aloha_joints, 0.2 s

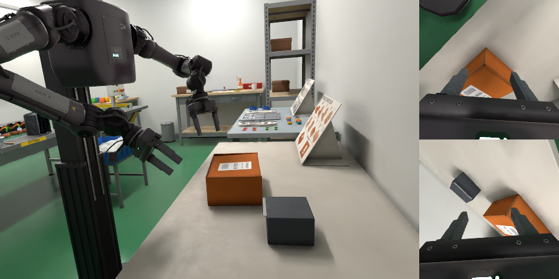R joints -1 72 -68 129 38 -40 -2, 380 -221 969, 75 9 -65, -58 57 -59, 80. L joints 44 55 -64 121 -72 -33 97, 400 150 991, 23 -18 -96, 69 73 3, 80. Torso joints 884. Base. Camera 676 -937 1224, -24 94 -23, 97 23 -7
[0.776, 0.967, -1.120, 2.115, -1.263, -0.578, 1.693, 0.72, -0.022, 1.262, -1.180, 2.260, 0.662, -0.696, -0.040, 0.73, 0.884, 0.000, 0.000, 0.000]

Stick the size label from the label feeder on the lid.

[0.713, 1.158, -1.071, 2.255, -1.209, -0.557, 1.807, 0.72, -0.002, 1.394, -1.127, 2.293, 0.474, -0.692, 0.232, 0.73, 0.884, 0.000, 0.000, 0.000]
